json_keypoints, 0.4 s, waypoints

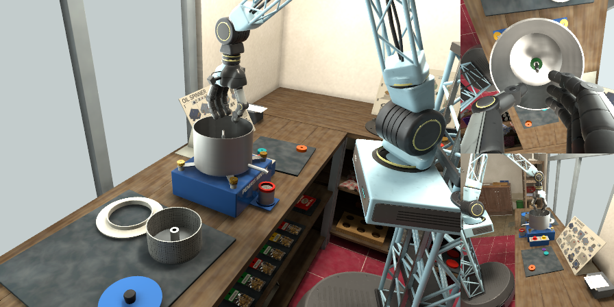R 605 -120 302, 4 -1 -100, 84 -54 4, 38, tips 0 -32 176, 30 29 178, 0 29 178, -30 29 178. Base. Camera 375 1023 755, 17 -87 -46, -98 -20 1
{"arm": {"points": [600.5, -118.9, 421.6, 580.9, -104.7, 300.6, 629.6, -135.7, 302.8], "thumb": [0.0, -31.9, 175.8], "index": [30.3, 29.2, 178.4], "middle": [0.0, 29.2, 178.2], "ring": [-30.3, 29.3, 178.2]}, "base": [0.0, 0.0, 0.000]}

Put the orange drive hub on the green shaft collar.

{"arm": {"points": [541.1, -208.2, 427.3, 521.1, -193.7, 306.3, 570.0, -224.8, 308.4], "thumb": [0.0, -31.6, 175.7], "index": [30.3, 28.4, 178.3], "middle": [0.0, 28.7, 178.2], "ring": [-30.3, 28.6, 178.1]}}
